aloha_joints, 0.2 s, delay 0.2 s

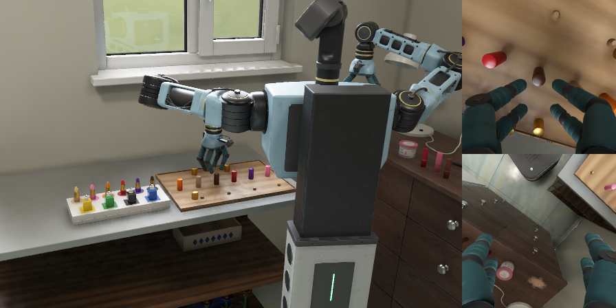R joints 120 58 -95 107 112 -105 -3, 422 -240 1121, 0 0 -100, 57 82 0, 112, tips 19 -66 131, 19 66 131, -19 66 131, -19 -66 131. L joints 98 57 -117 106 88 -69 -3, 453 263 852, 0 0 -100, -63 77 0, 31, tips 19 24 131, 19 -23 131, -19 -23 131, -19 23 131. Torso joints 684. Base. Camera -1201 407 1552, 92 -12 -36, -11 -99 3
[1.707, 1.002, -2.045, 1.846, 1.545, -1.205, -0.054, 0.28, 0.019, 0.024, 0.131, 0.019, -0.023, 0.131, -0.019, -0.023, 0.131, -0.019, 0.023, 0.131, 2.090, 1.008, -1.650, 1.873, 1.949, -1.830, -0.055, 1.00, 0.019, -0.066, 0.131, 0.019, 0.066, 0.131, -0.019, 0.066, 0.131, -0.019, -0.066, 0.131, 0.684, 0.000, 0.000, 0.000]

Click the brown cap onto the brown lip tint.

[1.649, 0.976, -2.055, 1.808, 1.513, -1.152, -0.052, 0.01, 0.019, 0.016, 0.130, 0.019, -0.011, 0.128, -0.019, -0.011, 0.128, -0.019, 0.011, 0.128, 2.090, 1.007, -1.650, 1.872, 1.949, -1.830, -0.055, 1.00, 0.019, -0.066, 0.131, 0.019, 0.066, 0.131, -0.019, 0.066, 0.131, -0.019, -0.066, 0.131, 0.684, 0.000, 0.000, 0.000]
